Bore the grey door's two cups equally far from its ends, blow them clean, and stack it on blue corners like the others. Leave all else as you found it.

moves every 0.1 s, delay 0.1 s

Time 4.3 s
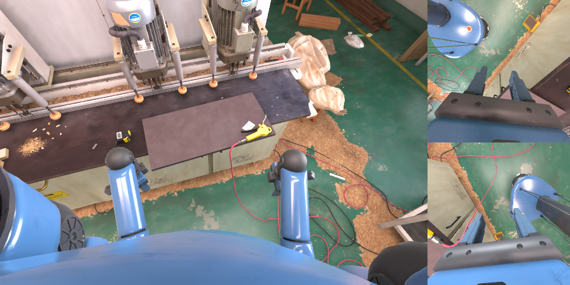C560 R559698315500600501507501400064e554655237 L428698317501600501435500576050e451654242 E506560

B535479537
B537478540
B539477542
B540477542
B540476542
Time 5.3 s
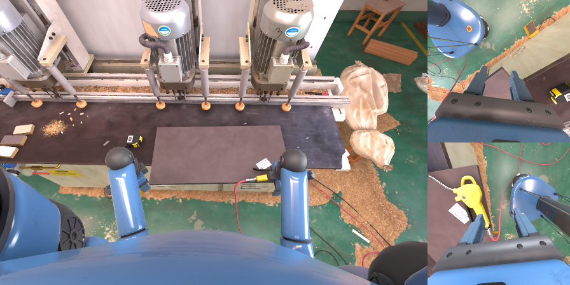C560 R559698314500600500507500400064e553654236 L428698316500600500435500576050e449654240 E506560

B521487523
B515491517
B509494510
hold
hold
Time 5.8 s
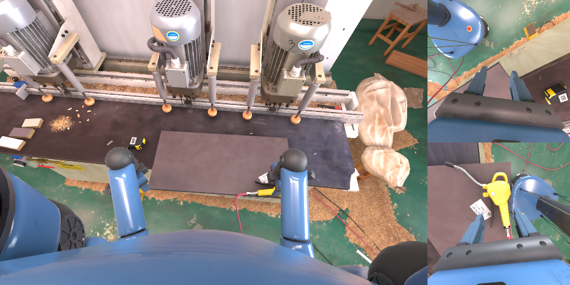C560 R559698314500600500507500400064e553654235 L428698316500600500435500576050e450654240 E506560

hold
hold
hold
hold
hold
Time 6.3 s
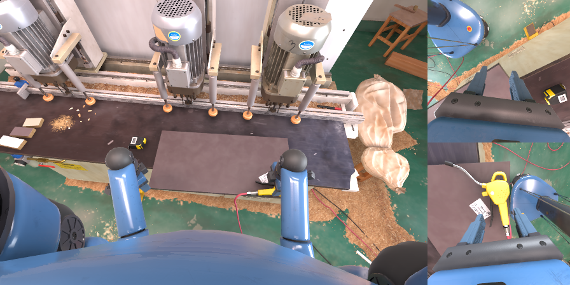C560 R559698315500600501507501400064e554655236 L428698317500600500435500576050e450654241 E506560

hold
hold
hold
R497508499
R495516498500501500500
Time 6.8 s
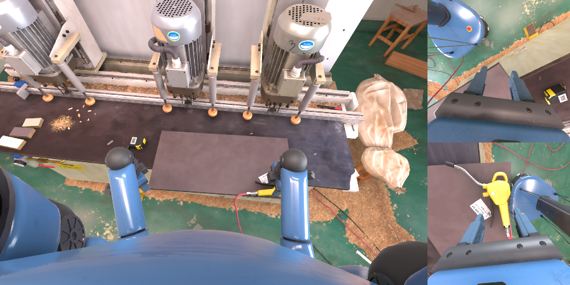C560 R559698315500600500507500400064e553654236 L428698316500600500435500576050e450654241 E506560

R496518498
R497517499
R497515499
R498513499
R500512500
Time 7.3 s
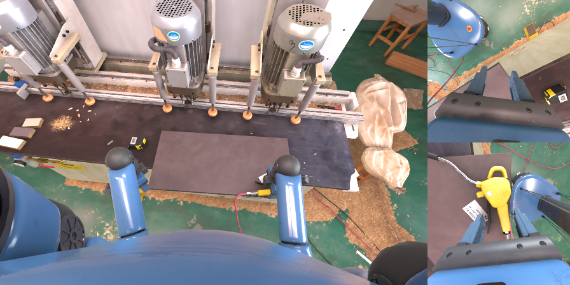C560 R557707314500600500506500400064e553654234 L428698316500600500435500576050e450654241 E506560

R500511500
R500507500
hold
hold
R500499500500501500477
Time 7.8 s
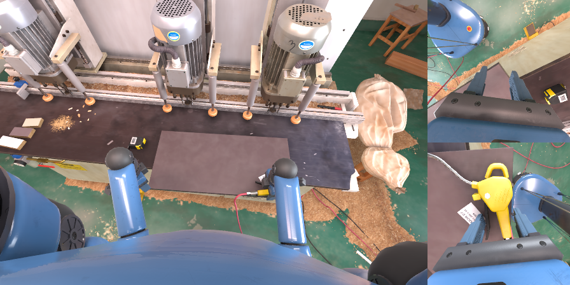C560 R557712314500600500506500400064e553654234 L428698316500600500435500576050e450654241 E506560

hold
hold
hold
hold
hold
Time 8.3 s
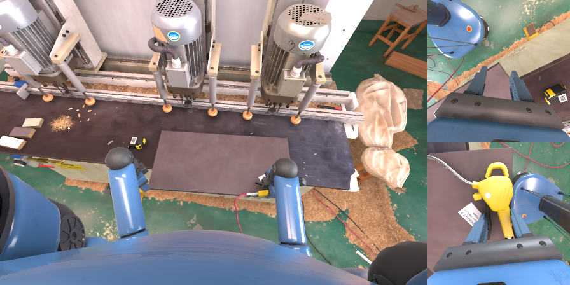C560 R557712314500600500505500400042e553654234 L428698316500600500435500576050e450654241 E506560

R500499500
R500493500
R500485501
R500480501
R500478500
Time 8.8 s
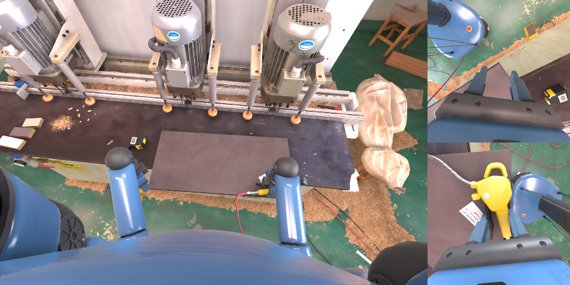C560 R557709314500600500505500400042e553654234 L428698316500600500435500576050e450654241 E506560

R500481500
R500487500
R500493500
hold
hold
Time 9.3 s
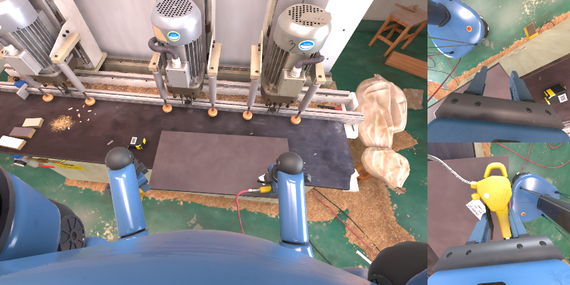C560 R557701314500600500505500400042e553654234 L428698316500600500435500576050e450654241 E506560

hold
R511500503500498500500 L500507500
R524501507500497500500 L500514500
R535503510500496500500 L501515500
R544504511500495500500 L501512501
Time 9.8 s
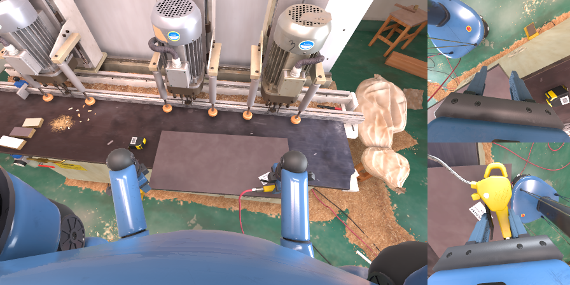C560 R562701315500600500507500400042e553655237 L428702317500600500435500576050e450654241 E506560

R551504514500494500500 L500507501
R556504515500494500500 L500502500
R558504515500494499500
R558503515500494499500
R558503516500494499500
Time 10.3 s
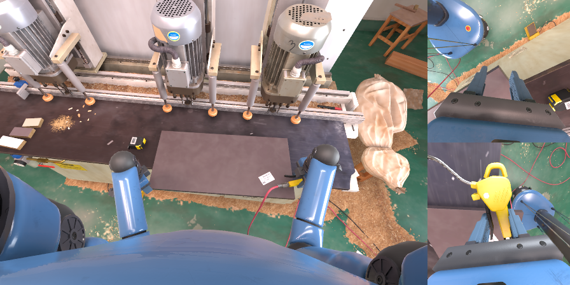C560 R590704322499600500518500402042e558654250 L428705317500600500435500576050e450654240 E506560

R558504516500494499500
R557504515500494499500
R555504515501494499500
R547503513501495499500
R537503510500496499500
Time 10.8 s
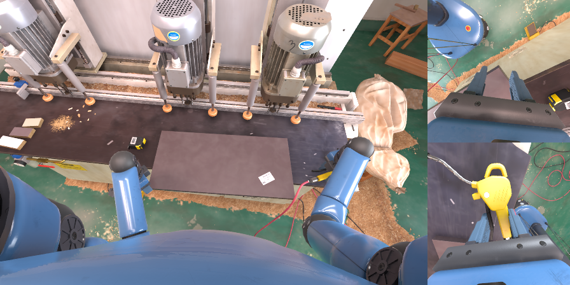C560 R622707330499600500529500404042e574648267 L428705317500600500435500576050e450654240 E506560

R524505507500497499500
R512508504
R504511502
R502512501
R500513501
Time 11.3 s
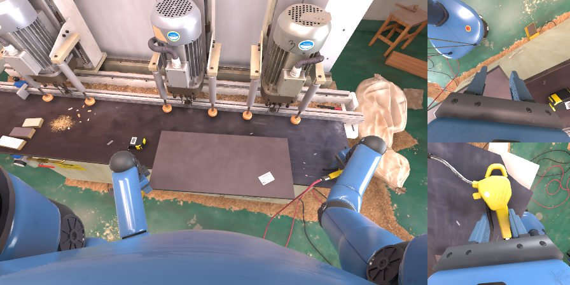C560 R634711334500600500533500406042e582643274 L428705316500600500435500576050e450654240 E506560

R500513500500499500522
R500508500
hold
hold
hold
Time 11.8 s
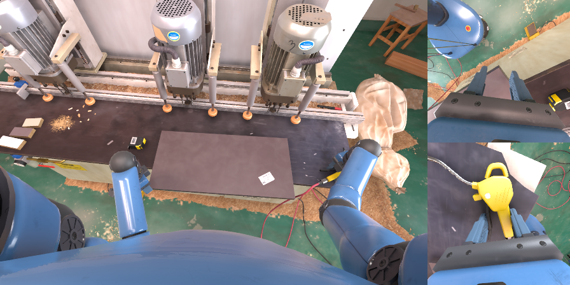C560 R635716334500600500533500406057e583643275 L428705317500600500435500576050e450654240 E506560

hold
R499498500
R499489500
R499478499
R497469498500502500500
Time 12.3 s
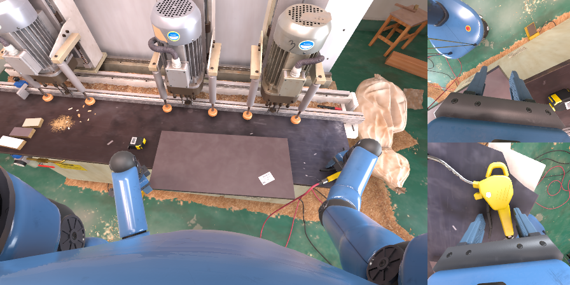C560 R634713334500600500534500406064e582643274 L428705316500600500435500576050e450654240 E506560

R493466495500506500497
R480477488500515500500
R465492480500524500500
R458501476500528500500
R456503474500530501500
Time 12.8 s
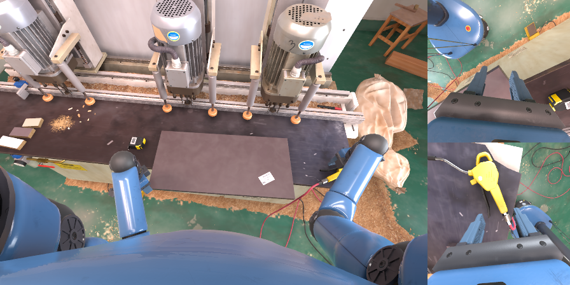C560 R625702329501600500512500401064e574648266 L428705316500600500435500576050e450654240 E506560

R456504474500531501495
R457504475500530501492
R457504475500530501500
R458503475499529501500
R463503478499526500500
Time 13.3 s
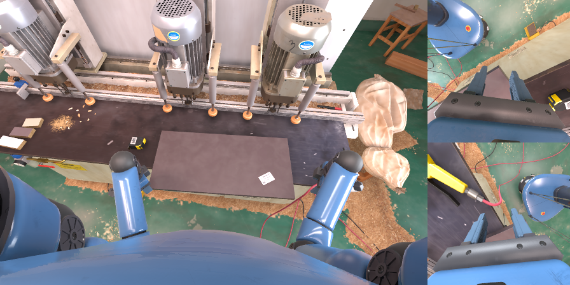C560 R601703315500600501455501411053e558654247 L428705317500600500435500576050e450654240 E506560

R469503482500522500497
R477502487500517501500
R485501491500511501500
R492501495500506501500
hold
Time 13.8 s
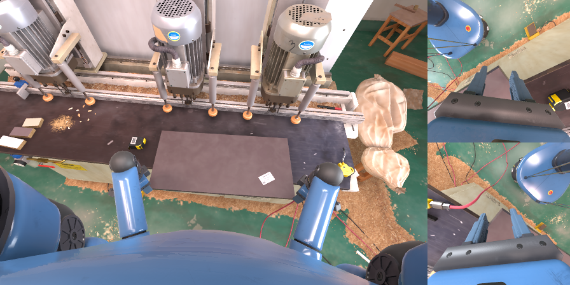C560 R585705305500600500425500434050e550654234 L428705317500600500435500576050e450654240 E506560

hold
hold
E503498
E520488
E545472
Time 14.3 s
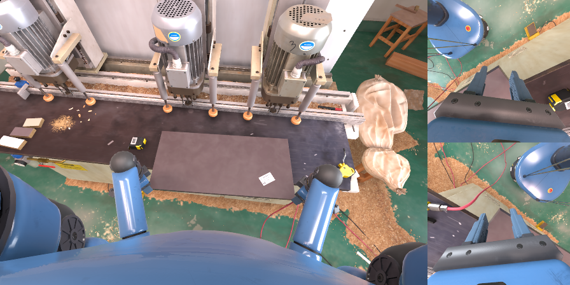C559 R587705303500600500423500436050e550655232 L430705318500600500436500577050e450654241 E508559

E565459
E566459
E546472
hold
hold
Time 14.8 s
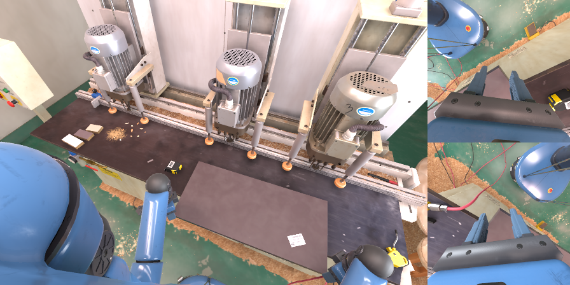C549 R602708275500600500409500460050e548657216 L455708331500600500460500591050e454657252 E523549

hold
hold
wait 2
R499509500 L500508500
R498518500 L500517500
R498521499 L500521499
